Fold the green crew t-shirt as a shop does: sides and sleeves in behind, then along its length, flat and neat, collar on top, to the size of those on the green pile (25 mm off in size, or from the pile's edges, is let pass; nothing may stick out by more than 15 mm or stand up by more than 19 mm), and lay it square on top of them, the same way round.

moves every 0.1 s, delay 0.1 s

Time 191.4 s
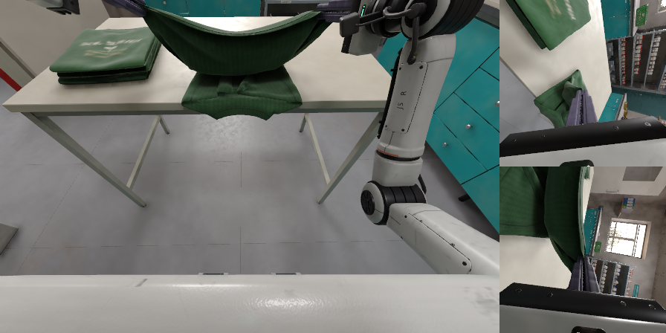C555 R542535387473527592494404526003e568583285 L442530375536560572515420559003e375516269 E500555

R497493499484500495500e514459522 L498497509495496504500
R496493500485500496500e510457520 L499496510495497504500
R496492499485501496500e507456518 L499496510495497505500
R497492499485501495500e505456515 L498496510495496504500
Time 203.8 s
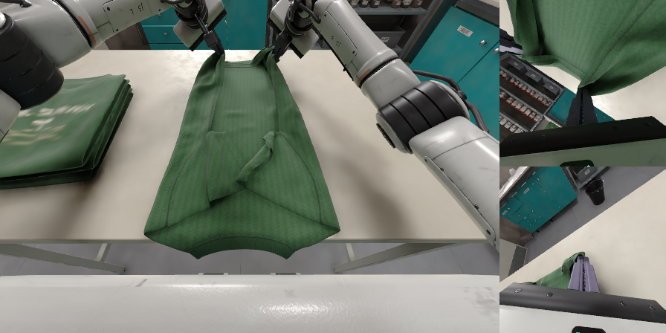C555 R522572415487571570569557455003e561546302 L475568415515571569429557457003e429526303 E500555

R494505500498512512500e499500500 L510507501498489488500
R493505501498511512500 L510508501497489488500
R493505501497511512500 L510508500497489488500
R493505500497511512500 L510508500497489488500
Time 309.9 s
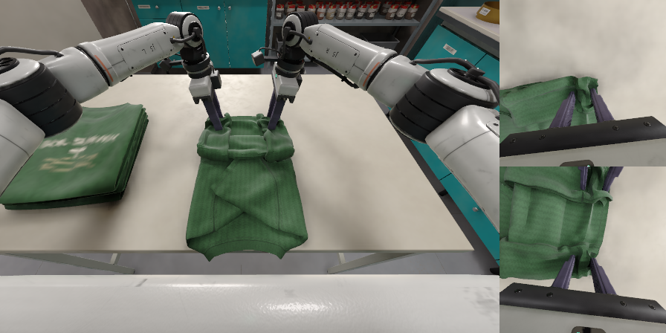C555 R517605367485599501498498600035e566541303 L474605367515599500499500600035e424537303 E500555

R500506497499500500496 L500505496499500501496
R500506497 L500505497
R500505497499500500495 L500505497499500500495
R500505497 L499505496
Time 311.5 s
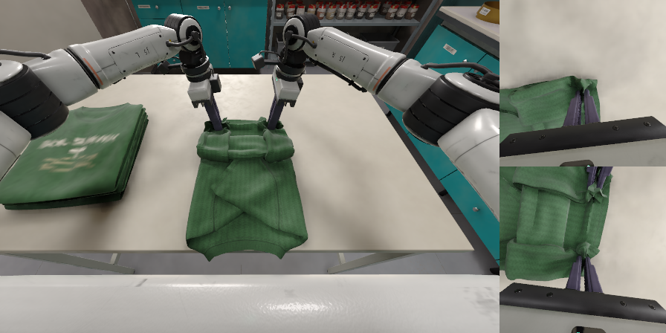C555 R517605363485599501498498600008e571542302 L474605363514599500499500600008e420537303 E500555

L499506499
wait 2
R501502498498500499500 L498502499499499501500
R502498498 L498497498
R501492498 L499491498
R501484498 L499484497499500500500
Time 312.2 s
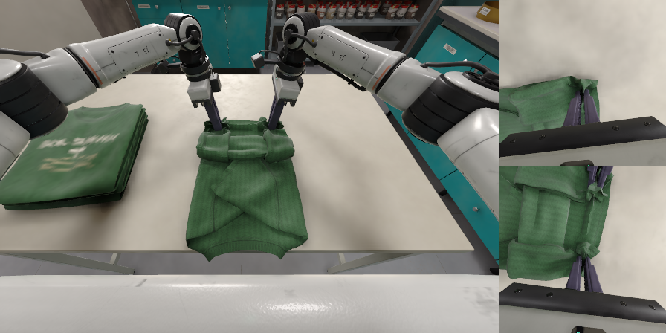C555 R518604363486599500498500600008e571541302 L474604362514599499498501600008e419536302 E500555

R500479496 L500479496
R500477495 L500477495
R500476493 L500476493
R500476491 L500476491
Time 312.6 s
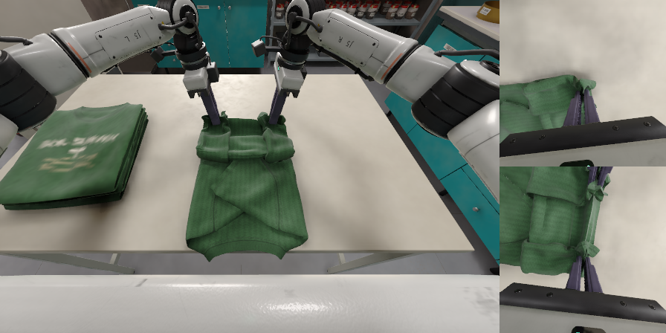C555 R518594361486599500498500600008e573536302 L473594360514599499498501600008e418531302 E500555

R501477489 L500477489
R501478487 L501478487
R501479487 L501478487
R500478488 L501478487
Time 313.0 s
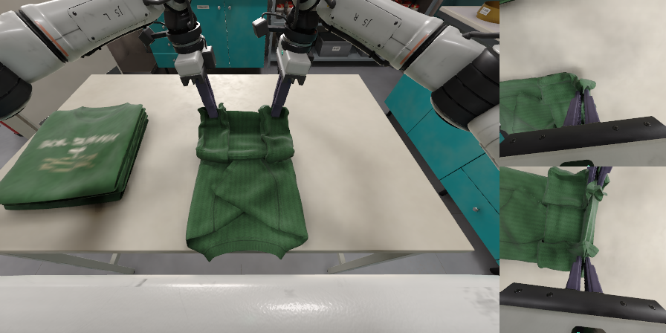C555 R518584356486599500498500600008e577532301 L474584355514599499498501600008e414527300 E500555

R500478488 L501478488
R501477489 L500478489
R501477490 L500477490
R500477491 L501477490
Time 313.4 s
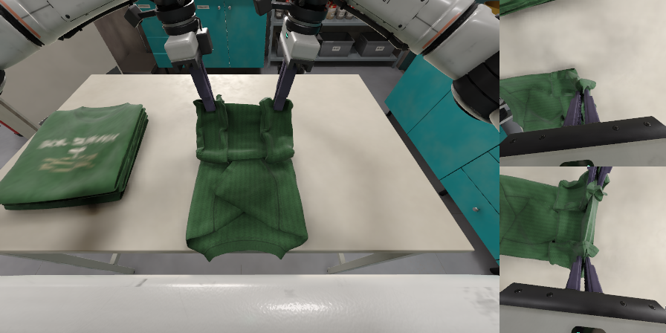C555 R518574351486599500498500600008e579528300 L474574350514599499498501600008e412522299 E500555

R500477493 L501477493
R500477495e496484500 L500477496
R500477499499500500500e496480498 L500477499
R500478502e493481499 L500478502
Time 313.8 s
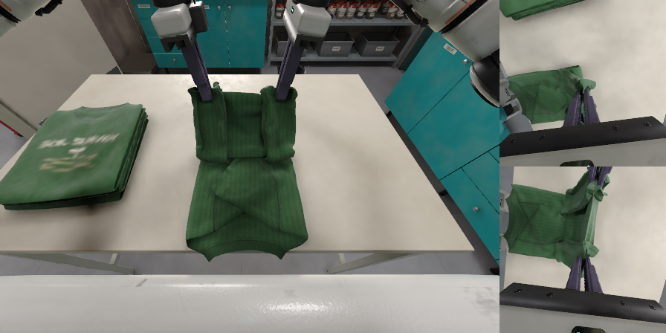C555 R518563348486599500498500600008e578521299 L474563347514599499498501600008e413517298 E500555

R500479505e491485499 L500479506
R500480508e488483499 L500480508
R500482509e488482498 L500481508
R500484508e488485498 L500484508
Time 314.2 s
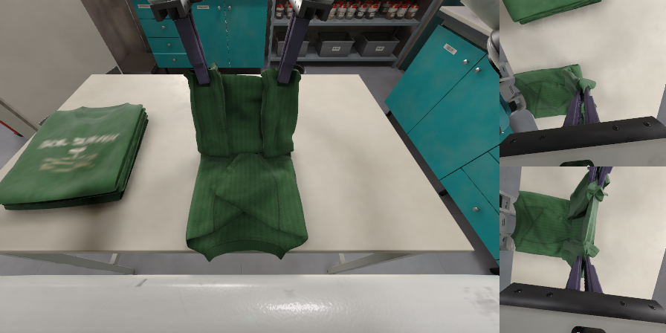C555 R518554350486599499498501600008e574513299 L474554350514599499498502600008e418512299 E500555

R500489507 L500489507
R500493506 L501493506
R500497503
hold
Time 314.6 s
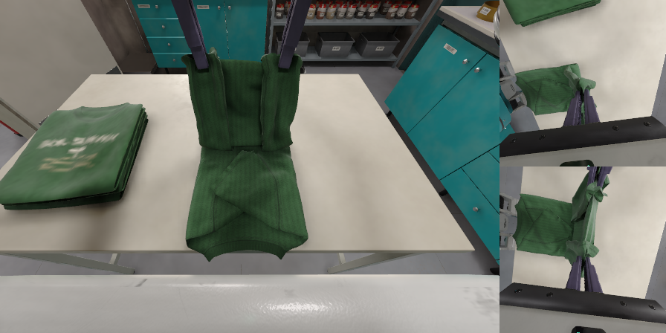C555 R518549353486599499498501600008e570510298 L474549353514599499498502600008e422510299 E500555

hold
L499500500
hold
hold
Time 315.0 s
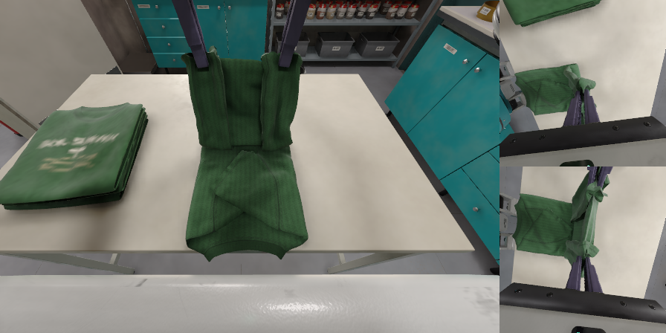C555 R518549353486599499498501600008e570510298 L474549353514599499498501600008e421510299 E500555

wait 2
B496500500
B485500500
B469500500
B457500500
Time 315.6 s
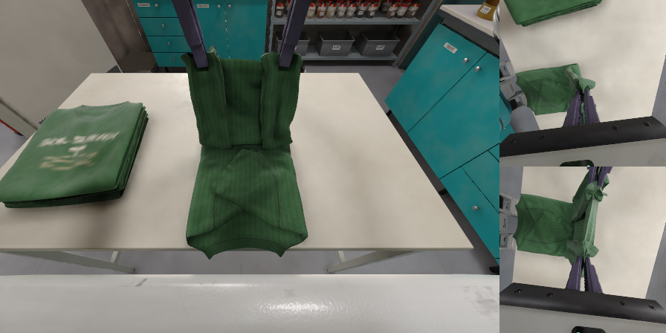C555 R518550353486599499498501600008e570510295 L474550353514599498498502600008e421510296 E500555

B452500500
R500499500 B456500500
B467500500
B484500500
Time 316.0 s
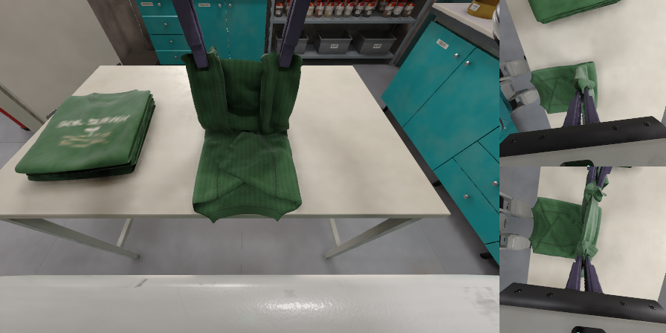C555 R518549353486599499498500600008e570510297 L474549353514599499498501600008e421510298 E500555

hold
hold
hold
hold
